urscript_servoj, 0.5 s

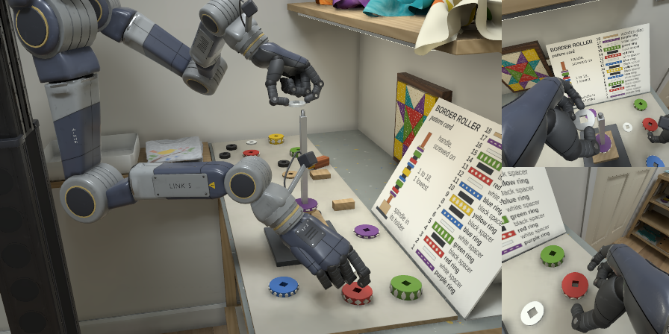R joints 31 8 -8 87 -3 -50 48, 523 -384 55, 41 24 -88, 50 -87 0, 39, tips 15 10 115, 15 84 116, 6 43 74, -10 40 66, -21 39 60. L joints -10 59 -55 89 17 -90 87, 494 -164 301, 7 -46 -88, -99 -14 0, 19, tips 18 -23 107, 17 -69 108, 7 -44 67, -10 -42 60, -21 -40 54. Torso joints 647. Base. Camera 290 -1111 544, 10 93 -35, 99 -13 -5
servoj([0.5405, 0.1317, -0.1328, 1.5236, -0.0583, -0.8678, 0.8308]) # right
rq_move(151) # right
set_thumb([0.015, 0.010, 0.115]) # right
set_index([0.015, 0.084, 0.116]) # right
set_middle([0.006, 0.043, 0.074]) # right
set_ring([-0.010, 0.040, 0.066]) # right
set_little([-0.021, 0.039, 0.060]) # right
servoj([-0.1725, 1.0223, -0.9540, 1.5593, 0.2941, -1.5627, 1.5202]) # left
rq_move(206) # left
set_thumb([0.018, -0.023, 0.107]) # left
set_index([0.017, -0.069, 0.108]) # left
set_middle([0.007, -0.044, 0.067]) # left
set_ring([-0.010, -0.042, 0.060]) # left
set_little([-0.021, -0.040, 0.054]) # left
set_torso([0.647])
set_base([0.000, 0.000, 0.0000])

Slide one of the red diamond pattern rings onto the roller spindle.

servoj([0.5177, 0.1869, -0.1374, 1.3612, -0.0831, -0.7625, 0.8773]) # right
rq_move(152) # right
set_ring([-0.010, 0.040, 0.065]) # right
servoj([-0.2302, 1.0474, -0.9371, 1.4757, 0.2977, -1.5050, 1.5177]) # left
rq_move(214) # left
set_thumb([0.017, -0.024, 0.106]) # left
set_index([0.018, -0.065, 0.107]) # left
set_ring([-0.010, -0.042, 0.059]) # left
set_base([0.000, 0.000, -0.0001])
